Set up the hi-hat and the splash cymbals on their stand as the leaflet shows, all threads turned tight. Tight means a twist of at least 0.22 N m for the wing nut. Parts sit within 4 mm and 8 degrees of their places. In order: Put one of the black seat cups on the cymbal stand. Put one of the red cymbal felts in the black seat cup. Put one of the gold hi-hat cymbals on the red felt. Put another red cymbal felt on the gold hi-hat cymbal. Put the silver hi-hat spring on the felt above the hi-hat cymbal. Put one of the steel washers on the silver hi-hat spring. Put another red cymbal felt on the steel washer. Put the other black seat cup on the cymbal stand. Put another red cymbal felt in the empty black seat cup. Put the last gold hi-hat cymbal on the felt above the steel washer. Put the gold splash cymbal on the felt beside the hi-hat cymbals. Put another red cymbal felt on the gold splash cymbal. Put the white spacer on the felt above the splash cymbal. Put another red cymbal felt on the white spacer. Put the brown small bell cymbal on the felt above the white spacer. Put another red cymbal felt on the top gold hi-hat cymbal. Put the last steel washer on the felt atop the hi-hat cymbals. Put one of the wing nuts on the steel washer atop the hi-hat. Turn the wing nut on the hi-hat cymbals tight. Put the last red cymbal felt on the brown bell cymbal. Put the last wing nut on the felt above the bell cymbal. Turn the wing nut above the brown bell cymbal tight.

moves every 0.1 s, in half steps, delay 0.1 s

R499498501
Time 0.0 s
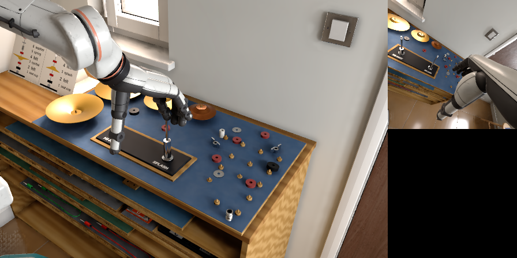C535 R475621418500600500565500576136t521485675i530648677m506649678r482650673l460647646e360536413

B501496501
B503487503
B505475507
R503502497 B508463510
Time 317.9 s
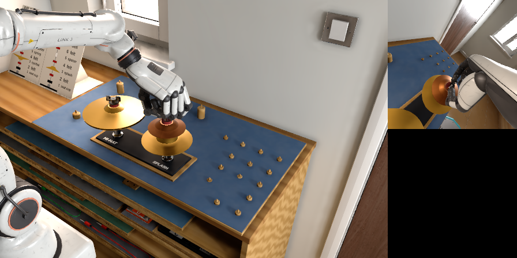C535 R484647467503600500595497469008t522544655i526586657m509561603r486557592l470555583e397564383

R497502497499556501500i499501500l500500501
R497502497497558503500
R497502497497558503500
R497500497499558501500
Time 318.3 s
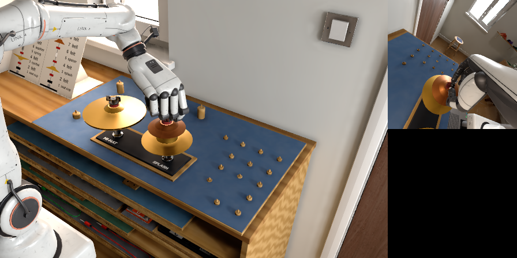C535 R484647467503600498573497432009t520544655i526586657m509561604r486557592l469555584e404564396

R496500496499558501500l501500500
R496502496500560503500
R496502496501560501500
R496500496500558500500
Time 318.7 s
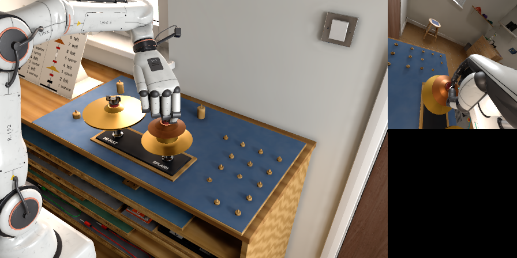C535 R484647467501600498537497407009t521543655i525586657m509561604r486558592l470555584e412567409

R497500497499558501500
R497500500500560503500
R496502499500560503500i500500499l500500499
R496502499500560503500t506503499m500500499r500500499
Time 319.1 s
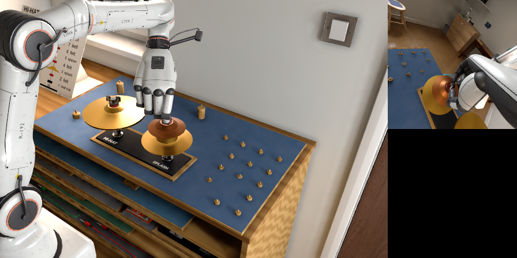C535 R484647467501600497494497400010t518543655i526587657m509561604r486558592l470555584e420570418

R494502500501558501500t508504499
R494500500501540501500t508505499i499498499m500500497r500500497l500501498
R496500499500518500500t505507499i499496499m500500495r500500496l501501496
Ri500496498r500500496
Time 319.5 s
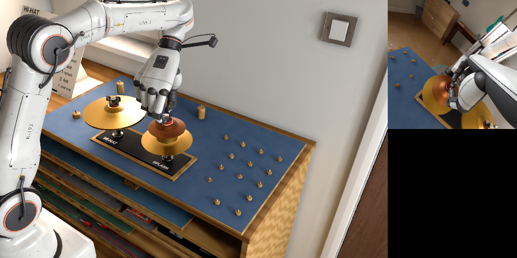C535 R483647468499600497462497408010t519543654i526587656m509562602r486558590l469556582e427574422

R497500497501502501500m500500496r500500496l501501497
Ri501495499m500500496r500501496l501501497
Rt502503499m500500496r500501496l500501497
R500498497500498500500t502502499i500497500
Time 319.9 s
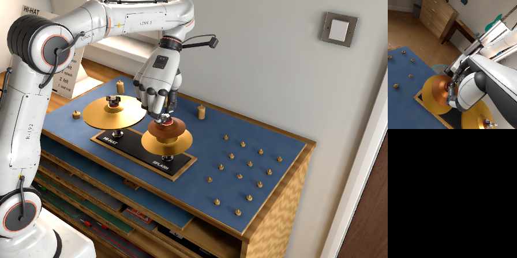C535 R483647468499600498461497408006t523546655i526585656m509562596r486558585l470557577e427574422

R499498499500480500500t500501500i500500499m500500501r500500501l500500501
R499498499500460500500t500499500i500502500m500500503r500499502
R499496499500450500500t499498500i500503500
R499492499500450500500t499497500i500503500r500500501
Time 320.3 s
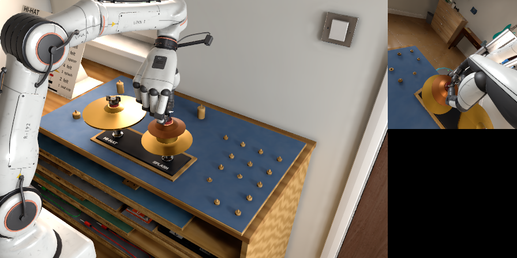C535 R483647468499600497480497402006t523546655i526585656m509561596r487558586l470557577e425573421

R499484499500468500500t499496500i499506500m500500502r500500502l500499502
R499476499t501496500i499506500m500500505r500500503
R501474499m500500506l500499502
R500476497500496500500m500500505r499500503l500500502
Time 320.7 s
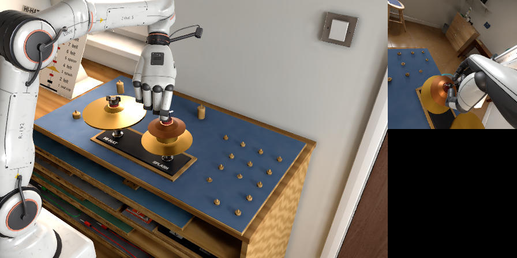C535 R483644468499600497499497400014t523541655i525591656m509561600r487557588l469556579e420571418

R500486497500472500500t501499500m500500503r499500503l500500502
R499494499501444499500m500500502l500500502
R499498499501430499500r500500503l501500502
R499498499500428497500r500500503l501500502
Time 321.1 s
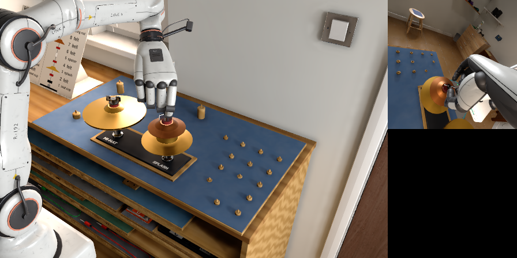C535 R483641468500600497528497404016t524540655i525593656m509561605r486557591l469556582e416568414

R500498500500428497500l501500502
R500498500501426499500l500499502
R500498497501426499500
R500498497501426499500
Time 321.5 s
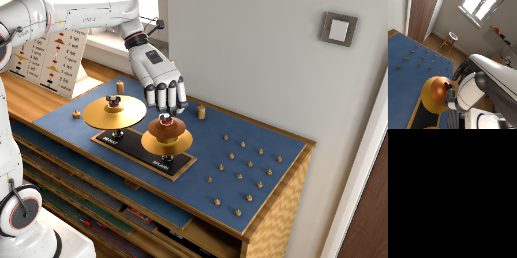C535 R483641468502600497574497433016t524540655i525593656m509561605r486557594l469556584e406565400

R499498499501428499500l501500500
R500498500503428500500
R501498499503428500500
R501498496503428500500
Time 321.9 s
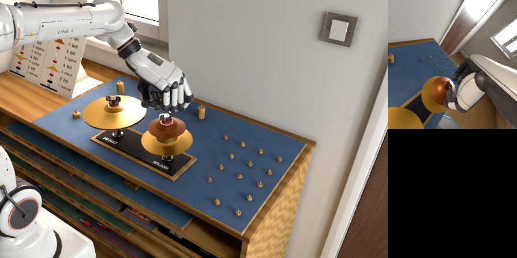C535 R484641468502600498598498482016t524540655i525593656m509561605r486557594l470555585e397564384

R500498497504430499500
R501498499504432499500
R501498499504440499500
R503498497504448499500
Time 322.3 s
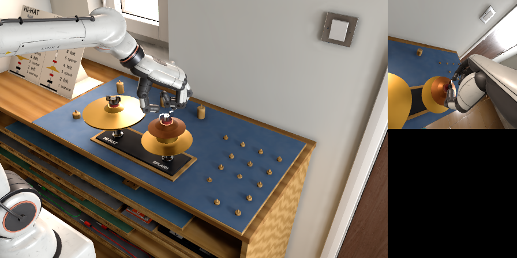C535 R484641468502600500594499534016t524540655i525593656m509561605r486557594l470555585e388566374

R503498497501452499500
R503498497501454499500
R503498497503456500500
R504498499503456500500
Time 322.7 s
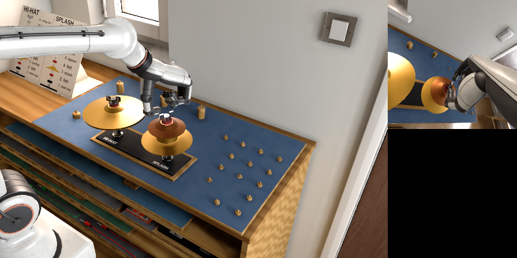C535 R484641468502600500576498565016t524540655i525593656m509561605r486557594l470555585e383567374

R503500500501454501500
R503500500501454501500
R504500499503454503500
R504500499503450503500
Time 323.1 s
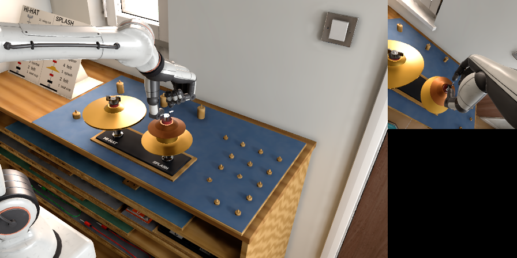C535 R484641468502600501548498588016t524540655i525593656m509561605r486557594l470555585e385566380

R503500500501442501500
R503502500501444501500
R501512499500466503500
R500522500
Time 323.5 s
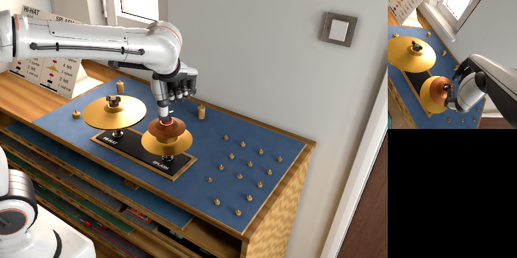C535 R485641468501600503511497599016t524540655i525593656m509561605r486557594l470555585e393564386

R499524499
R499522499501500501500
R500514500
R500506500
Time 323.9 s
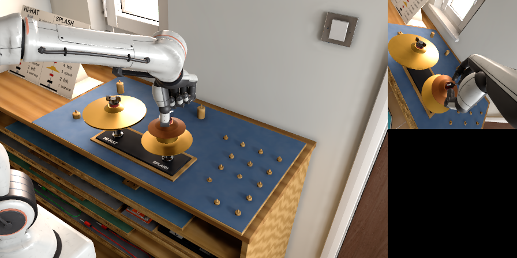C535 R485646468500600503509497600016t524540655i525593656m509561605r486557594l470555585e396564388

hold
R500500497
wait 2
R499500501500512500500t500504500i500497500
R499500501500524500500t500505500i500496500
